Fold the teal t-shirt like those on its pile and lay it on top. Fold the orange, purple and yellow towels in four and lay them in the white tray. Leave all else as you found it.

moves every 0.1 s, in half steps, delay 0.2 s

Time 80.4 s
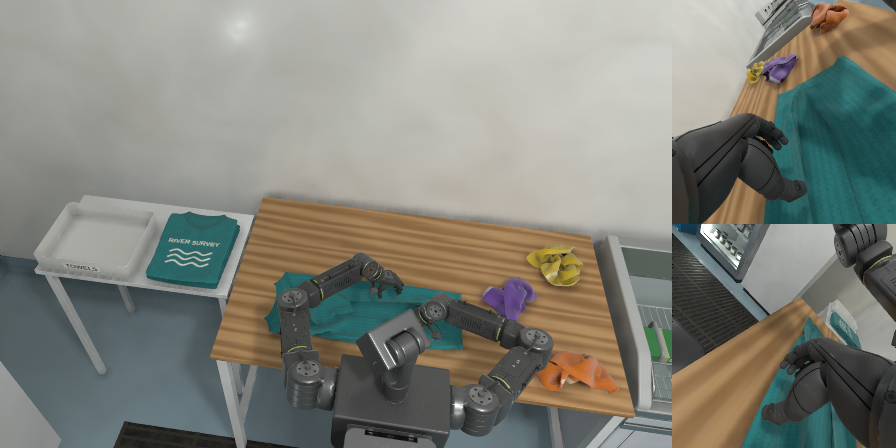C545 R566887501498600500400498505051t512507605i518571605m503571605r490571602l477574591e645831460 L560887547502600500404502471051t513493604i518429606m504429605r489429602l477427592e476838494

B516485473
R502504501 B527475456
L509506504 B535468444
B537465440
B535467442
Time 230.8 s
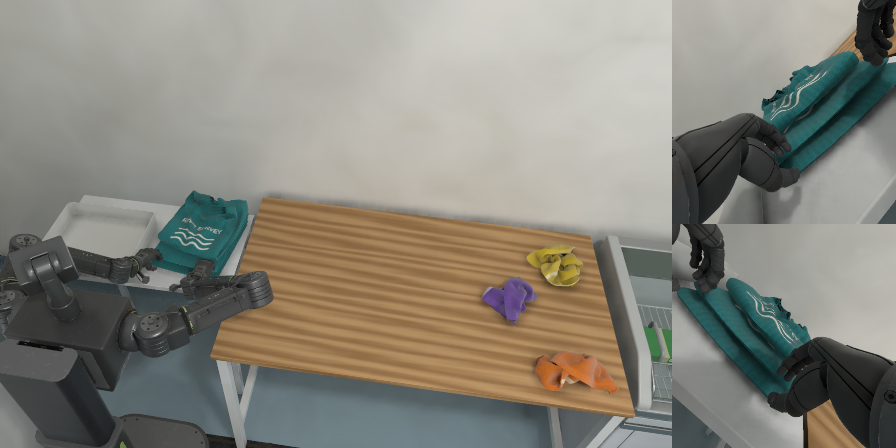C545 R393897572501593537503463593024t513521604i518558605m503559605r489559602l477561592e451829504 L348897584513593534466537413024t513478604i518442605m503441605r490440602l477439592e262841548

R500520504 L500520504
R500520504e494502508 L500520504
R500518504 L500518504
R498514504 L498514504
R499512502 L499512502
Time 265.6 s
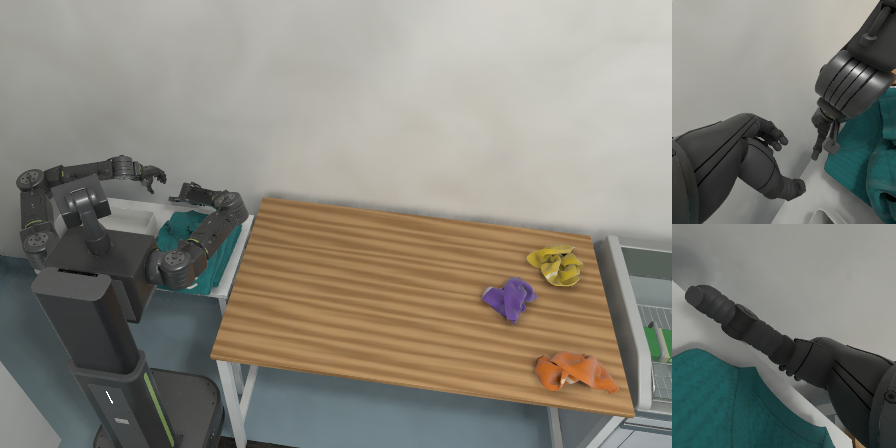C545 R375897660500600500511500599054t602501527i518567606m503568605r490568602l477570591e423826583 L345854644505600508452509413049t512491604i518430605m503430605r489430602l477428592e257819599

R522420490e506466496
R524420490
R521426491
R514450493
hold
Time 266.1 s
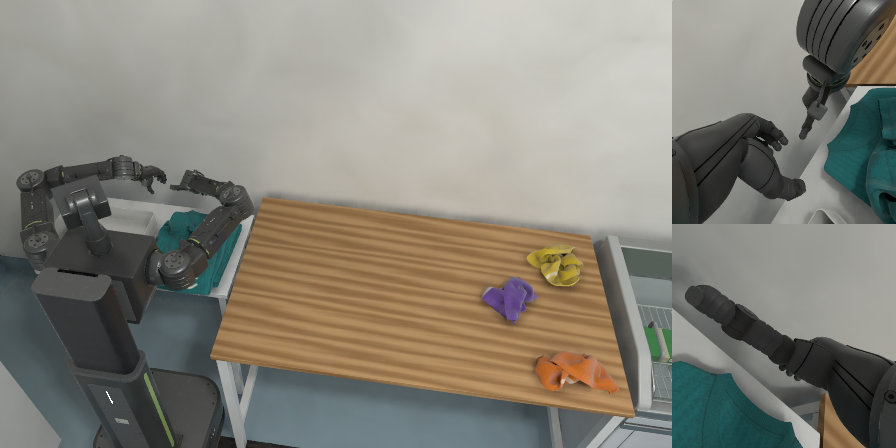C545 R380880659500600500511500599054t602501527i518567606m503568605r490568602l477570591e429816580 L345854643505600508452509413049t512491604i518430605m503430605r489430602l477428592e257820599

R502492494
hold
hold
R508498475500498500500t499498505i500503500m500502500r500502500l500502500 L504506486e517502507
R515494454500496500500t489490533 L507512477499498502500e518498508
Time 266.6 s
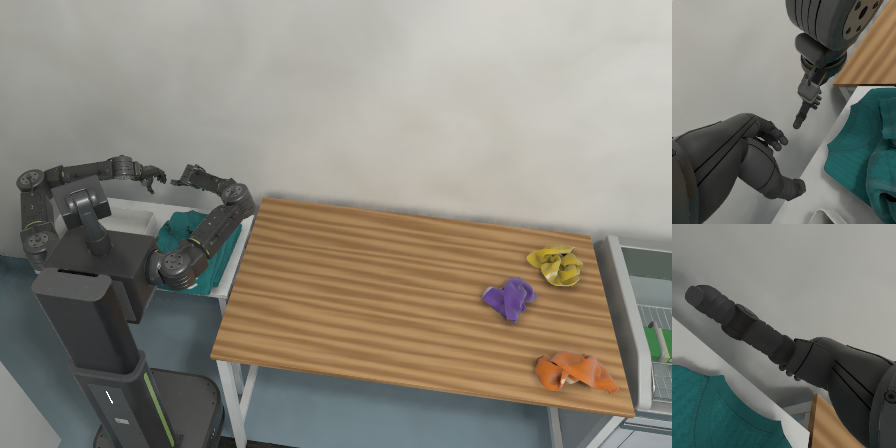C545 R381876659500600500511500599054t602501527i518567606m503568605r490568602l477570591e431812578 L345853644505600508452509413049t512491604i518430605m503430605r489430602l477428592e257820599

R521490439500494500500t470488555i500502500 L509516469497496501500e517492507
R523490434500492500500t445493564 L509516467497496501500e517494507
R524490432500492500500t424506549 L509516467497496501500e517492507
R523492434500492500500t436512527 L509518469497496503500e520496508
R523490434498492499500t460512509 L509518469e518494508
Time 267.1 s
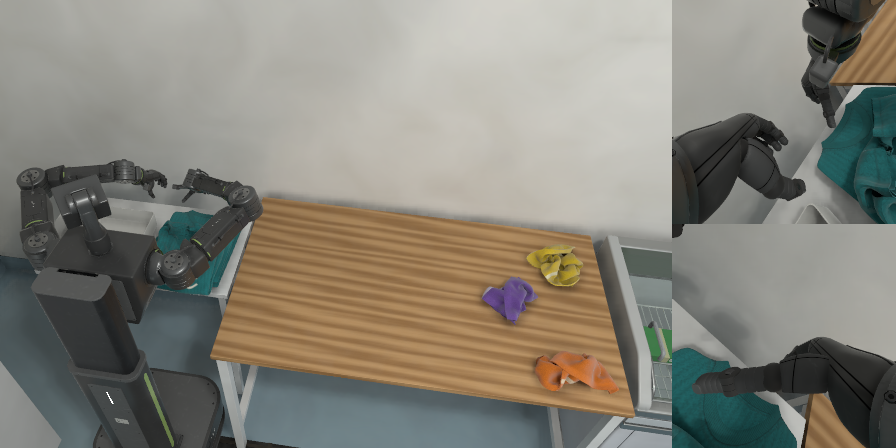C545 R385874650500600501508499600069t566488588i518570606m503570605r490570602l477572591e437811574 L346856639504600507453508412049t512491604i518430605m503430605r489430602l477428592e257818599

R523490434498492499500t484511501 L508518466497496503500e518494508
R524490432498492499500t496506500 L508516466497496501500e523490507
R524490432t499507501i500495500m500497500 L508518466496496500500e521488507
R523490434498494499500t500500499i500500499m501500500 L509518467495496502500e518492508
R523490434498492499500t500502500i500501500m500501500 L509518469e525494508
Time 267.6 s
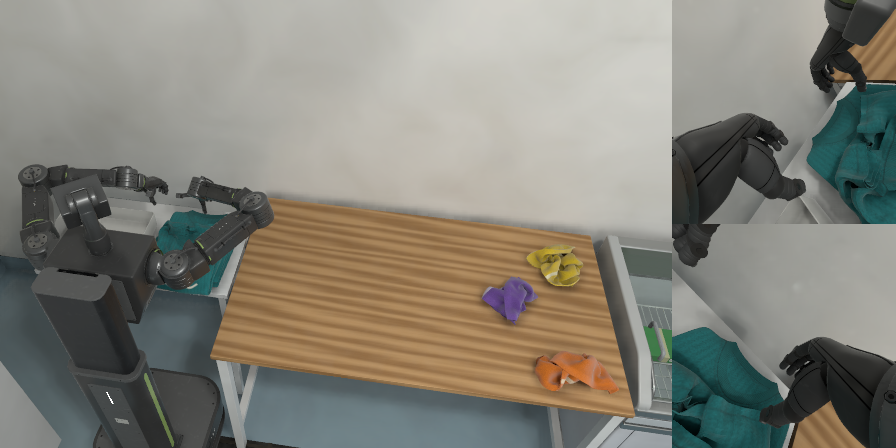C545 R390871637500600501502499600053t513504605i518570606m503570605r490570602l477572591e447809565 L348859634503600505456506410049t512491604i518430605m503430605r489430602l477428592e259815599

R521490433498492499500t500501499m500501500 L509518469497496503500e525492508
R521490433500492500500t500503500i500499500m500499500 L507518468e521492507
R521490433500492500500t500513499i500492499m500496499 L508516466497496501500e521492507
R523490434500492500500t500503500i500499500m500499500 L508518466497496501500e521492507
R523490434498492499500t500499500i500502500m500501500 L508518466497496501500e527494507
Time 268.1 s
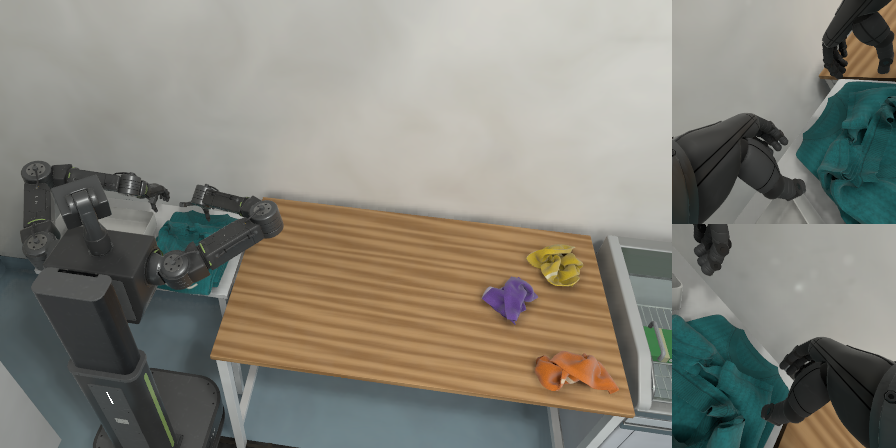C545 R395869624500600501497499600048t513508605i518569605m504569605r490570602l477572591e455809554 L349863628501600503458503409049t512491604i518430605m503430605r489430602l477428592e262811600

R522492438498494499500 L506518470497496503500e521492507
R515494454i500503500m500502500 L506512476
Rt500499500
hold
hold
